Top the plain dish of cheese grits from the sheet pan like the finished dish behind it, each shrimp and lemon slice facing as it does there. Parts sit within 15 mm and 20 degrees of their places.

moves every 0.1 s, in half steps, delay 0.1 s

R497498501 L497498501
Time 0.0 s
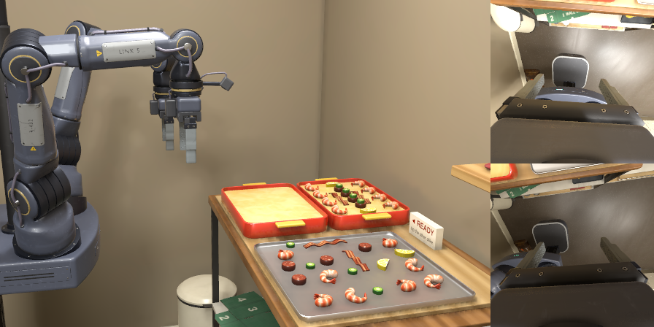C514 R467572555500600500521500402110e390518540 L446585637500600500521500402110e381515681

B503498503
B510492511
B521484522
B532476533
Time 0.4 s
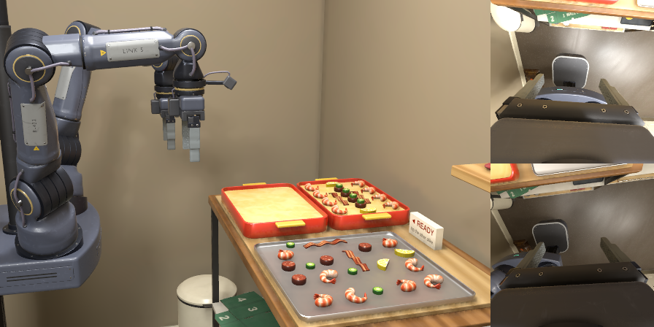C514 R470571556500600500523500403110e393518539 L447584638500600500522500403110e382515680

B541470542
B547466548
L499500502 B552463554
B554462556
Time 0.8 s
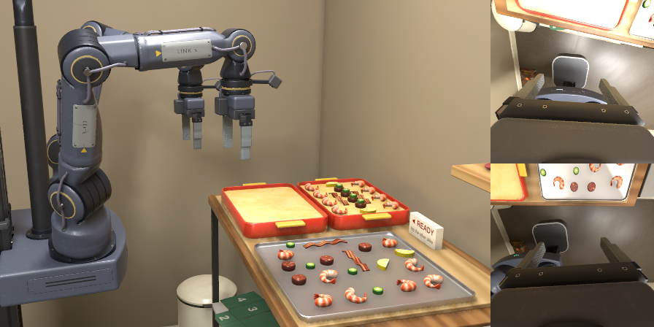C514 R497572562500600500534500406110e419518537 L464585641500600500534500406110e393515675

B552463555
B550465551
B545468546
B538472539
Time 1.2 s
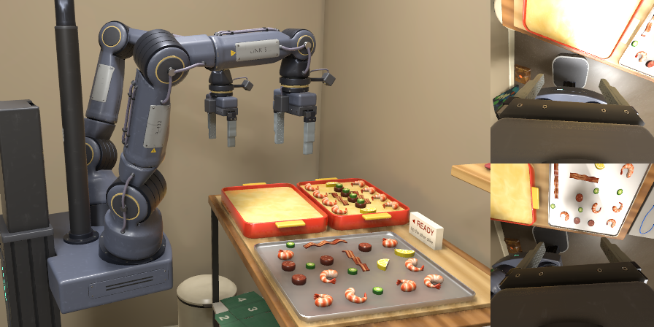C514 R529572575500600500549500413110e456518538 L484585648500600500549500413110e408515671

B527479529
R491496500 B517487519
hold
hold
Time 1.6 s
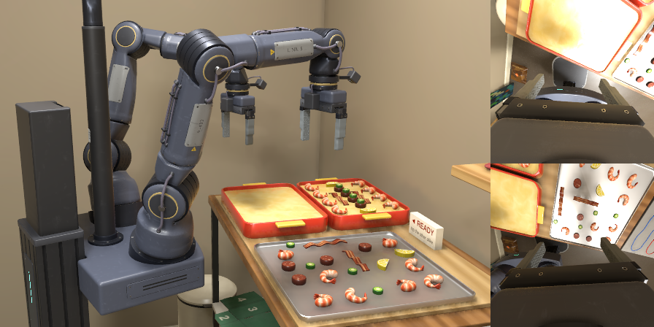C514 R544572584499600500555500417110e476518541 L493585653500600500555500417110e417515669

hold
hold
hold
hold
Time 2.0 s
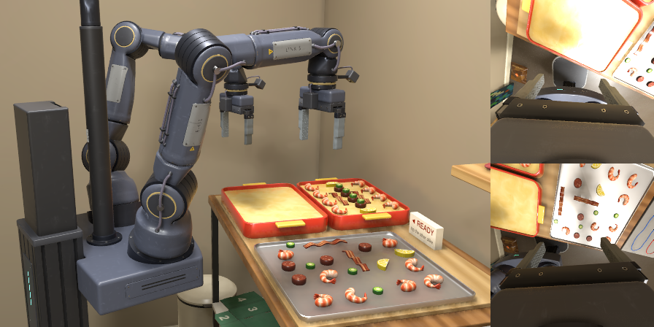C514 R543572583500600500555500416110e477518542 L493585653500600500555500416110e417515669

hold
R498500499500500500460
R503512495500504500460 L492500507500498500500
R511524488500508500460 L485500515500494500500
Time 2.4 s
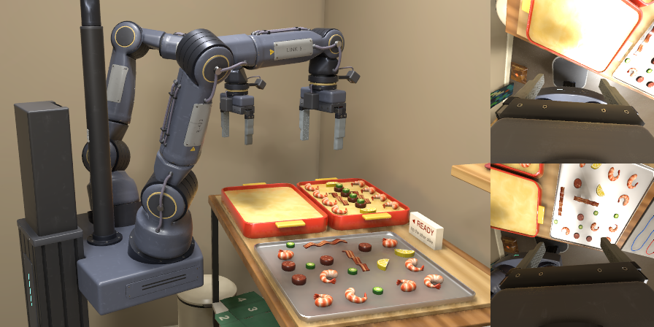C514 R543572583500600500555500416110e477518541 L493585653500600500555500416110e417515669

R516532482500514500500 L474498527500488500500
R523536474500518500500 L463498537500482500500
R529542466500524500463 L452498549500476500500
R536548462499526497500 L443498561500472500500
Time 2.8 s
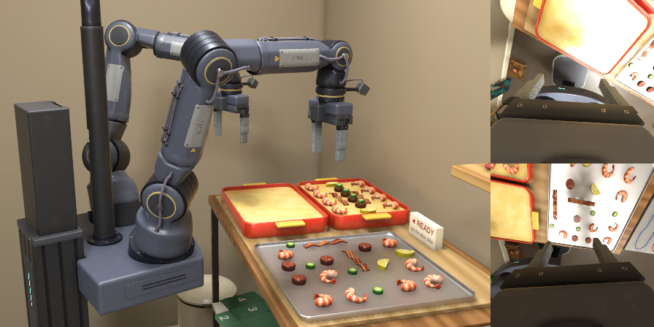C514 R548579579499600500545501411073e479519541 L487585659500600500563500422110e412515671

R540554458499528497500 L435498572500468500500
R542556459500530500500 L428500577500464500500
R543558457500532500500 L422500583500462500500
R544560455498532499500 L418498588500460500500
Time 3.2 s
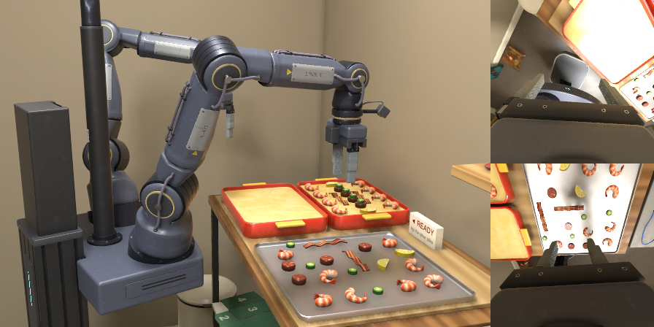C514 R557591570499600500525500403058e485522540 L474585674500600500580500440110e398515674

R541560456499530497500 L415498589502458501500
R542562459501530498500 L413498592502456501500
R544564455500530500500 L409500595500454500500
R543562457500530500500 L412500594500456500500
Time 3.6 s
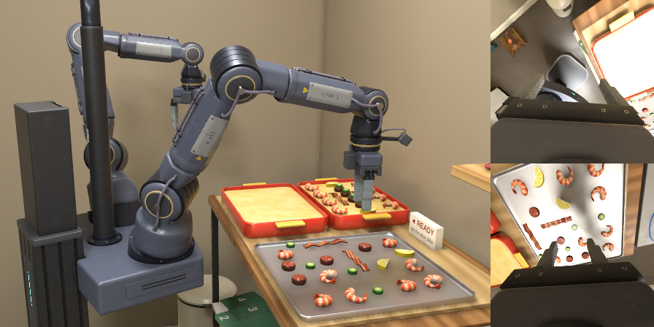C514 R566605561500600500503500400058e493526537 L456585693500600500594500467110e382517675

R543562457499530497500e542536484 L415500593502458501500
R542562454499530497500 L416498591502458501500
R541560456500530500500 L419498584500460500500
R544560455500530500500 L423498582500462500500
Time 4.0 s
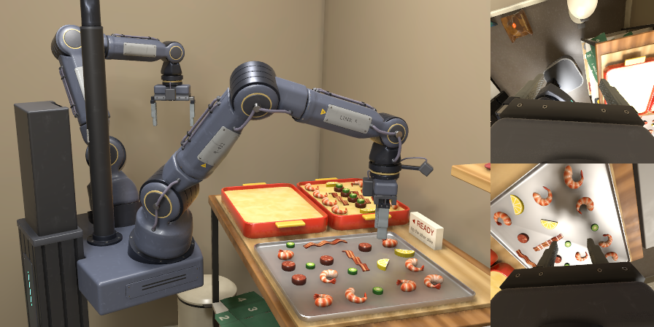C514 R575618552500600500482500402058e502534534 L439585712501600500600499498110e373519672

R538554461499528497500 L432500573502468501500
R535550464499526497500 L438498567502470501500
R526542473501520498500 L449498554502474501500
R522540475500516500500 L459500544500478500500
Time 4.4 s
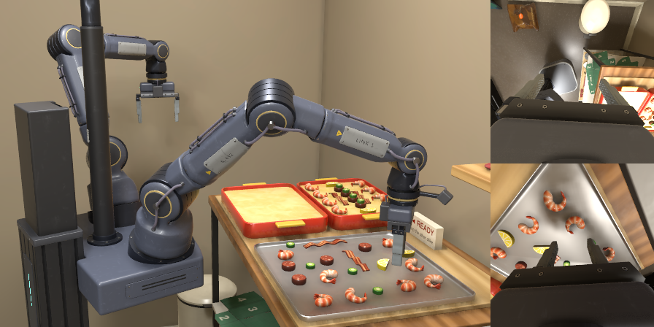C514 R584629544500600500463500407058e510542533 L425585727501600500598500521110e372518670

R516532483500512500500 L471500530500486500500
R511528488498508499500 L481498519502492501500
R505516494 L490498511502496501500
hold
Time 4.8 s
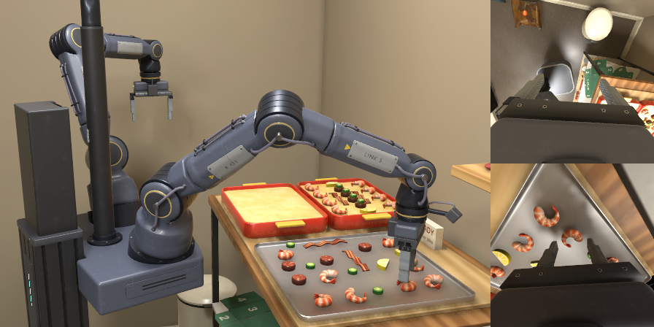C514 R587637541500600499456499410058e515547532 L420585733500600500595500530110e374518670

L497500501
hold
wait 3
R496496500 L496498500
hold
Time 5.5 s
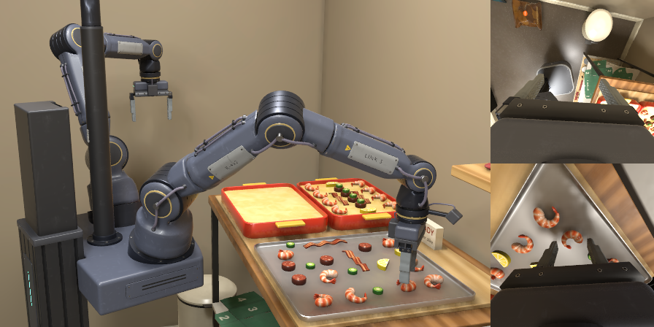C514 R587637541500600499456499410058e515548532 L420585733500600500595500531110e374518670

hold
R498498499 L498500499
hold
R498508499
R496526498
R496534498502498501500
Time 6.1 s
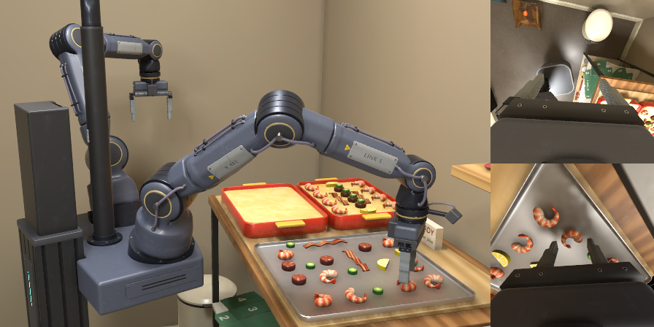C514 R587637541500600499456499410058e515548532 L420585733500600500595500531110e374518670

R496528498
R498514499
hold
R497500501
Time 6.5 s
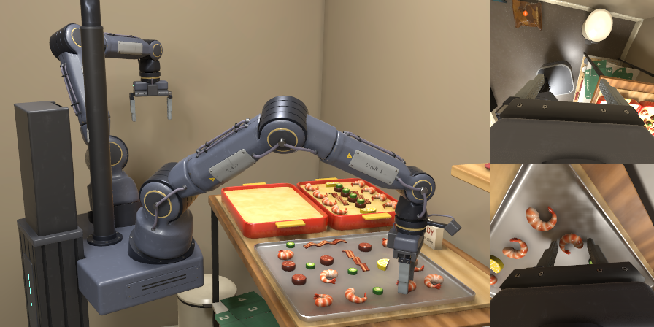C514 R587643541500600500457500410058e517550532 L420585733500600500595500531110e374518670

hold
hold
R498498499500500500485
hold
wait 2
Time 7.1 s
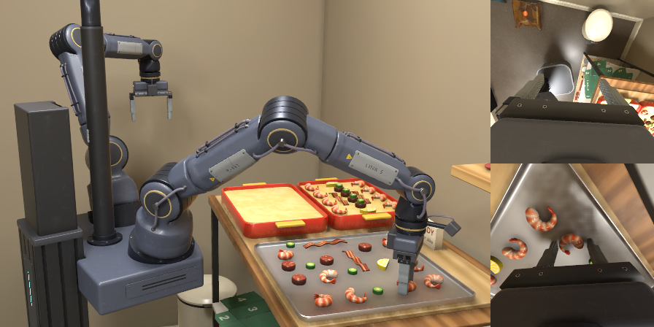C514 R587643541500600500456500410054e517550532 L420585733500600500595500531110e374518670

hold
hold
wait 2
R496474503
R494450508501498498500e485480499
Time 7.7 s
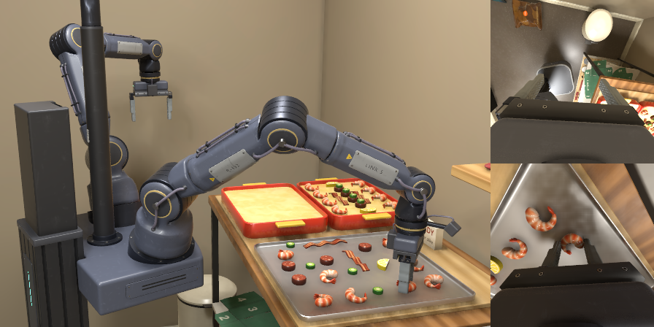C514 R587643541499600500456500410045e517550532 L420585733500600500595500531110e374518670

R488442527501492498500e480470503
R478454550500488500500e482470513
R469462576500482500500e483466520
R461468595500478500500e482468525
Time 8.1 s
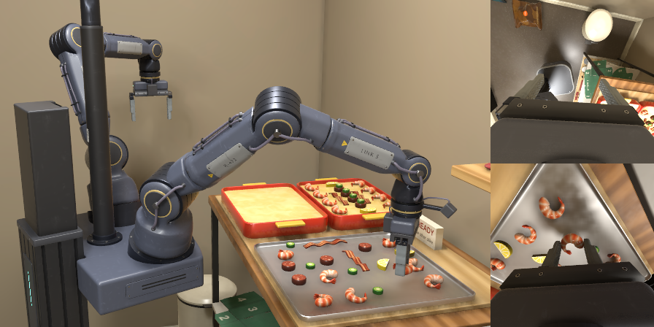C514 R585634546500600500461500408045e513545533 L420585733500600500595500531110e374518670

R459474600500474500500e486470527
R457478604500474500500e490476527
R458480602500474500500e495482527
R459484600500476500500e499488527
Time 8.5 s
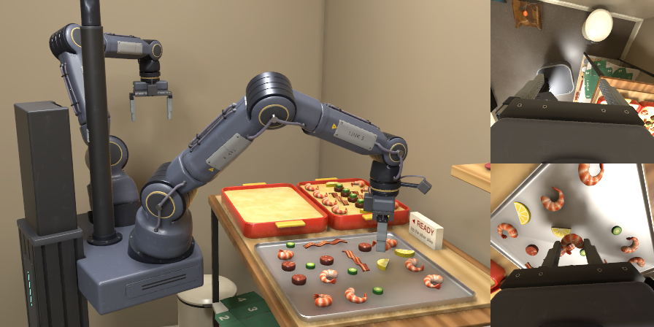C514 R577628566500600500477500403045e510539538 L420585733500600500595500531110e374518670

R459486600500476500500
R458488602500474500500
R459490598500474500500
R459490600502476501500
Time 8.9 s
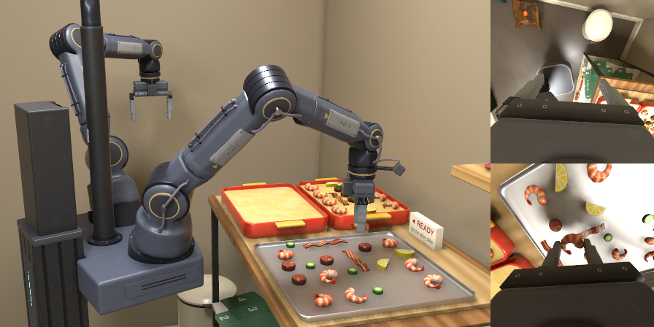C514 R568625588500600499495500400045e510536544 L420585733500600500595500531110e374518670

R459492600502476501500
R459494600502474501500e522510539
R459496600500474500500e524514544
R459496598500476500500e523514551
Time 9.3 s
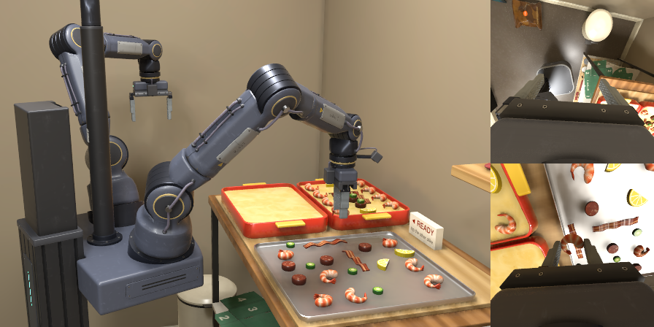C514 R560624609500600500514500401045e513537552 L420585733500600500595500531110e374518670

R459498603500476500500e522516557
R459500598502476501500e521518559
R459504600503474499500e520522565
R460504597501476498500e518524568
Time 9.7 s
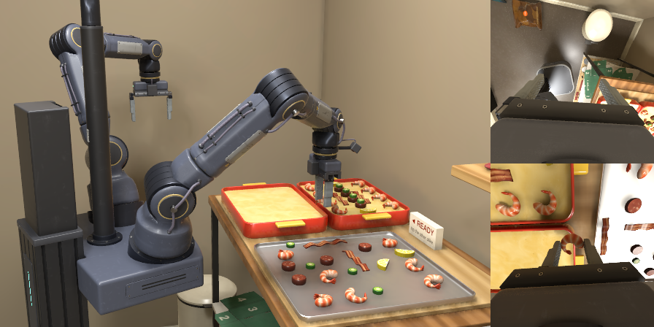C514 R552624630500600500531500405045e518540564 L420585733500600500595500531110e374518670

R461508595500476500500
R462512589500478500500
R469518572500482500500
R477522551503486499500
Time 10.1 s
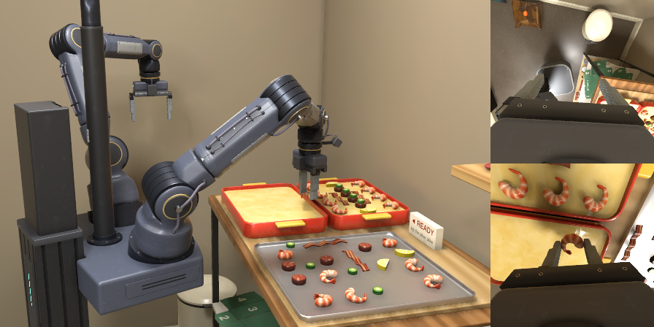C514 R544626650500600500547500412045e521545578 L420585733500600500595500531110e374518670

R488532527503492499500
R494538511
R499534502
R501520498500500500500
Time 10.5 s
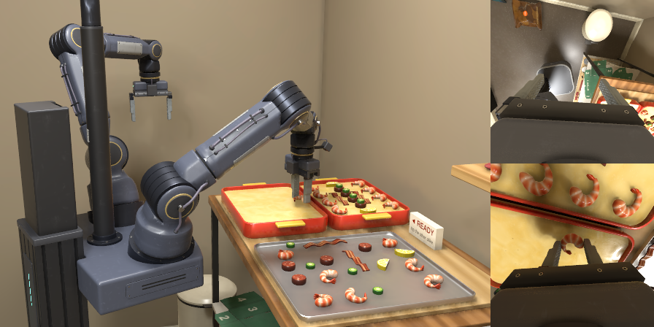C514 R541632658500600500553500415045e522549585 L420585733500600500595500531110e374518670

R499510497
hold
hold
hold
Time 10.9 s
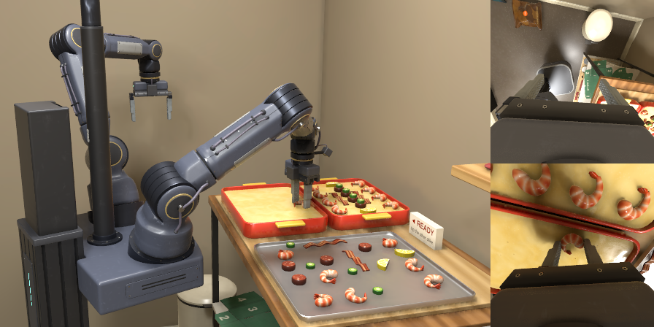C514 R541635658500600500553500415045e523550586 L420585733500600500595500531110e374518670

hold
hold
R499498497
hold
hold
R499498497500500500513
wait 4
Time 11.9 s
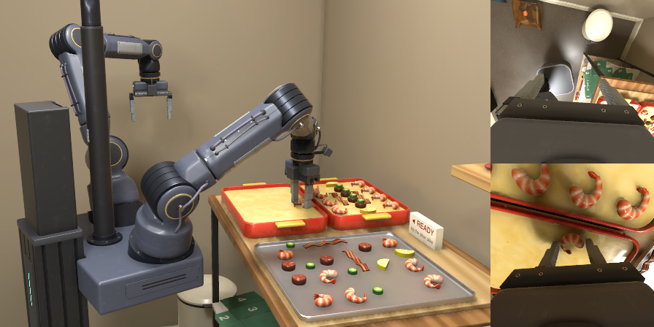C514 R541635658500600500553500415058e523550586 L420585733500600500595500531110e374518670

hold
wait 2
R500474496
R504452488500504500500e494484486
R517446468500514500500e493478467
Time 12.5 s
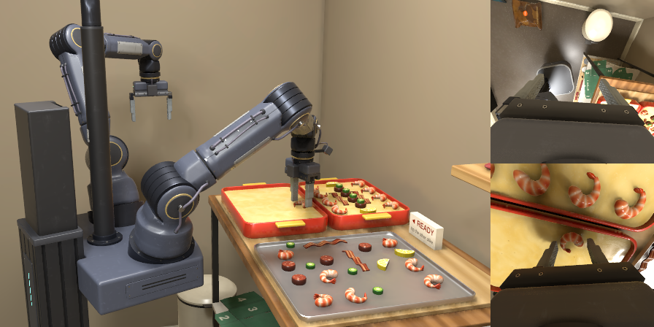C514 R541632657500600500552500415058e523549585 L420585733500600500595500531110e374518670

R532458440500524500500e494476452
R547470414500534500500e491474436
R558478395500542500500e488474428
R562486386500548500500e488478428
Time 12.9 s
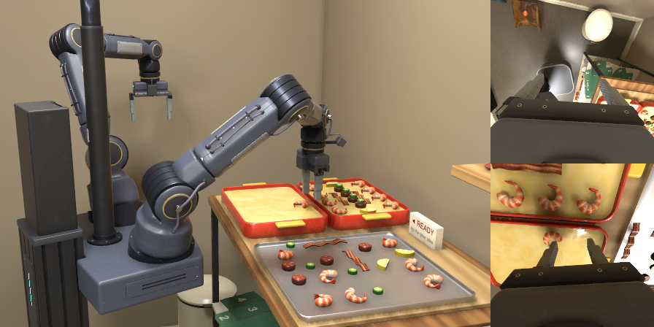C514 R549624644500600500535500406058e521544576 L420585733500600500595500531110e374518670

R563490384500548500500e486482432
R562494386500548500500e487488439
R562498386500548500500
R563500384500548500500
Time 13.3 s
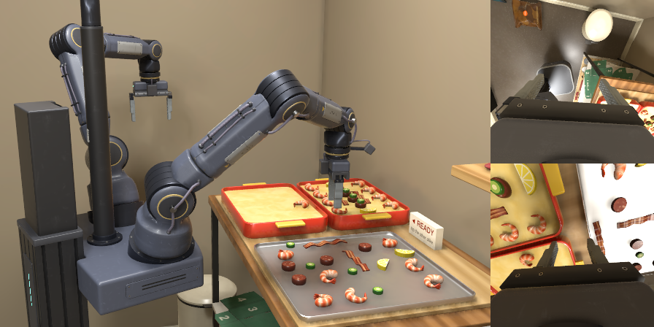C514 R562623621500600500501500400058e518540562 L420585733500600500595500531110e374518670

R563504384500548500500
R562506386500548500500
R561508388498546499500
R562510386498546499500e509518466
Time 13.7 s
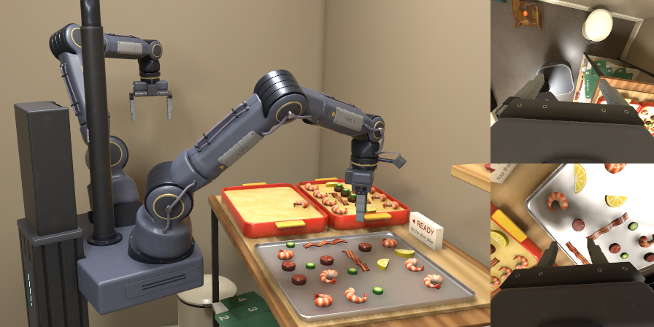C514 R575624597500600501467500406058e516540553 L420585733500600500595500531110e374518670

R560512389500546500500
R563516384500548500500
R561518388500546500500
R561520388498548499500
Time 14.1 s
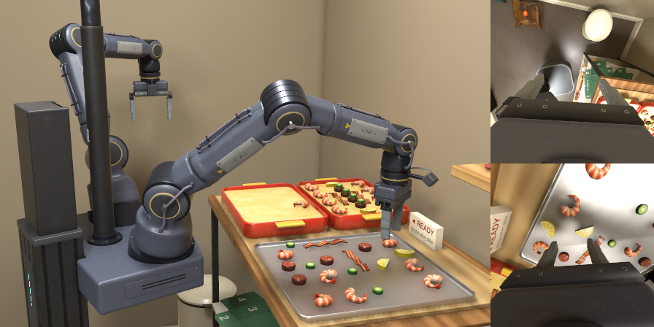C514 R588627574500600500438500422058e518544546 L420585733500600500595500531110e374518670

R560522389498546499500
R555528400500542500500
R547530412500536500500e530564482
R534530436499526497500
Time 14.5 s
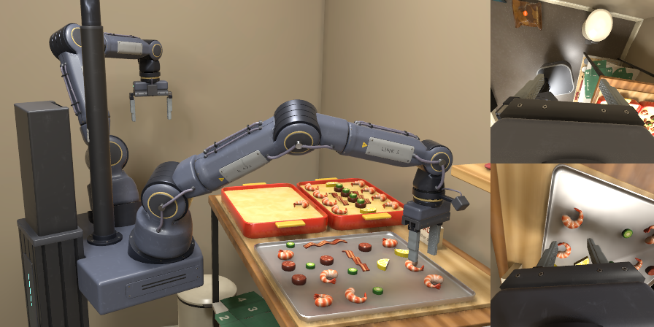C514 R601632552499600500416500445058e524554543 L420585733500600500595500531110e374518670

R521524461499516497500
R509514482498508499500
hold
hold
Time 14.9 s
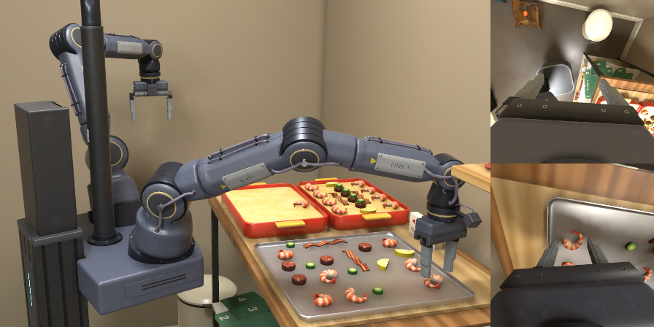C514 R605637544500600500411500455058e528562541 L420585733500600500595500531110e374518670

hold
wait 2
R496498503
hold
hold
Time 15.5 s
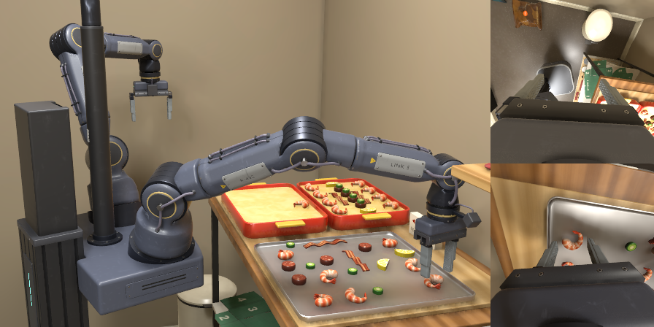C514 R605637545500600499411500455058e528562541 L420585733500600500595500531110e374518670

hold
R496516503501498498500
R494532503501496498500
R495534502500496500500
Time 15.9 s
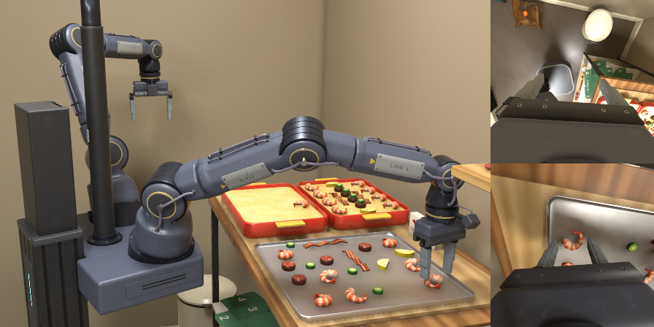C514 R604639545500600500411500454058e528562541 L420585733500600500595500531110e374518670

R497520501
R497508501
R498500499
hold
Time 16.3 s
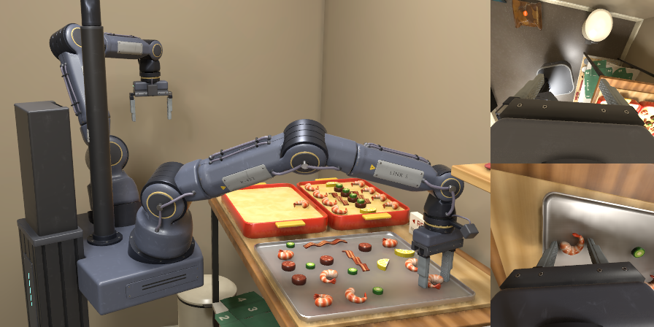C514 R604643545500600500412500453058e528563541 L420585733500600500595500531110e374518670

hold
R497498501500500500485
hold
hold
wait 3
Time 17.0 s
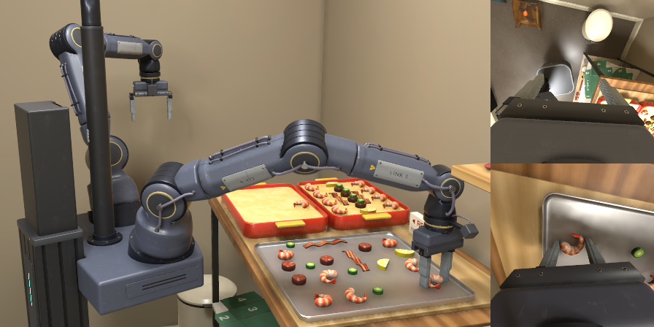C514 R604643545500600500412500453047e528564541 L420585733500600500595500531110e374518670

hold
hold
R497474501
R492450507500498500500
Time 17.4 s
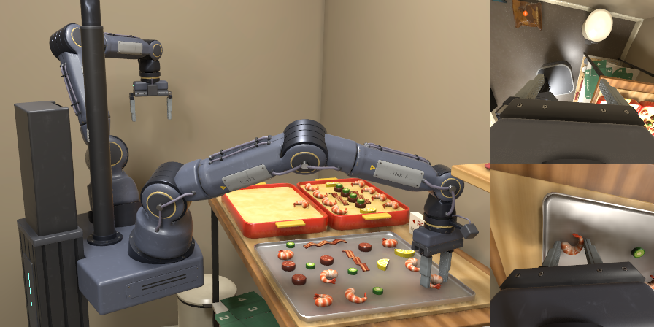C514 R604643545500600500412500453045e528564541 L420585733500600500595500531110e374518670

R478442525500492500500
R460454542500484500500
R443464561500478500500
R431470575502472501500
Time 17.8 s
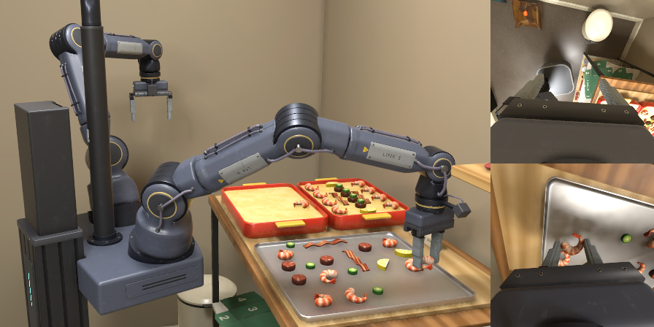C514 R599633551500600499416500446045e524555541 L420585733500600500595500531110e374518670

R424474584502470501500
R424478584500470500500e461450505
R423480586500470500500
R426484581500472500500
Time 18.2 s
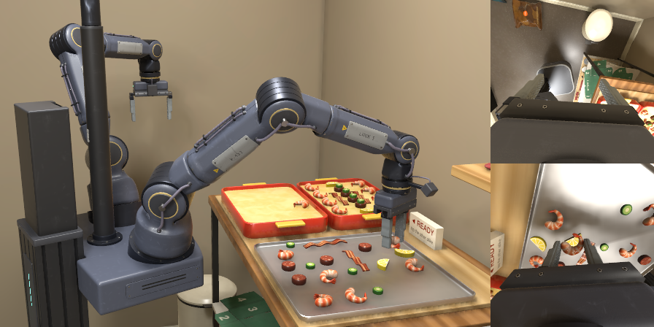C514 R583628569500600500429500429045e516542543 L420585733500600500595500531110e374518670

R425486583502470501500
R425488583502470501500
R423490582500470500500
R425490583500470500500e485484515
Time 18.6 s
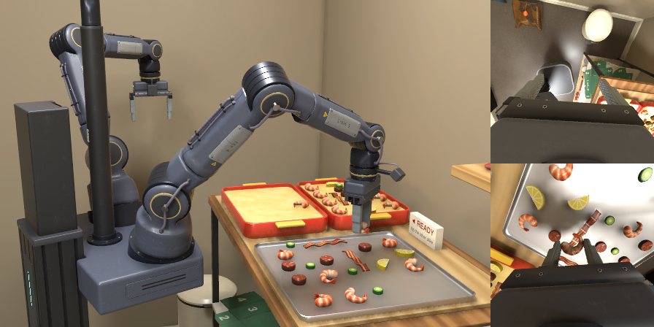C514 R568626586501600500446500416045e509535545 L420585733500600500595500531110e374518670

R424492584501470503500
R425494583501470503500
R423494582500470500500
R422492583500470500500
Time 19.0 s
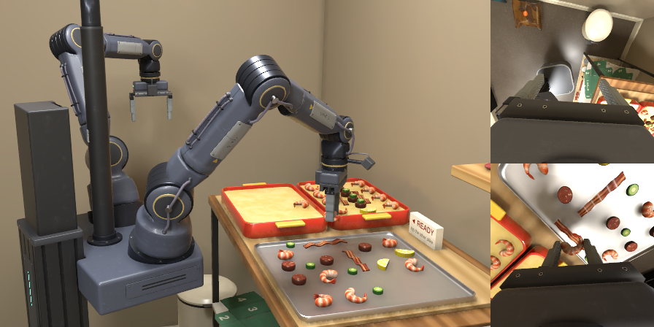C514 R553624603500600500466500406045e507532549 L420585733500600500595500531110e374518670

R425494583500472500500
R426496581502470501500e511502531
R426496581502470501500e515506535
R427498579500472500500e516508542
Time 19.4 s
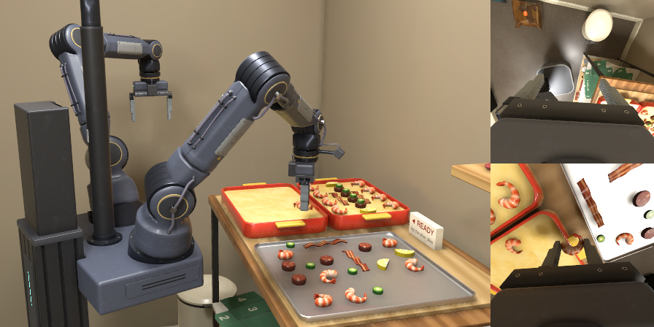C514 R537623621500600500487500401045e507530556 L420585733500600500595500531110e374518670

R425498583500472500500
R425500583500470500500
R424500584502468501500
R424502584502470501500
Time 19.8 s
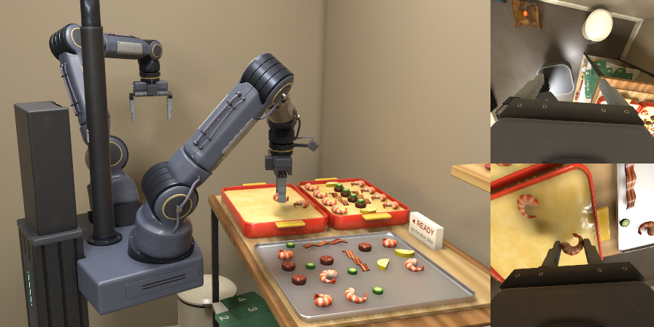C514 R522623638500600500508500400045e510532566 L420585733500600500595500531110e374518670

R427504579502472501500e513520570
R424506580500470500500e510524575
R428510577500470500500e505524580
R432514573500474500500e499524579
